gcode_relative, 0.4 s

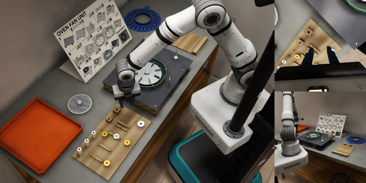R 265 472 115, 0 0 -100, -29 -96 0, 39. Base. Camera -401 826 1170, 52 -32 -79, -52 -85 0

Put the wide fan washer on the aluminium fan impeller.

G91 G1 X-28.0 Y40.6 Z-18.8 A-0.1 B0.0 C16.9 S38.6
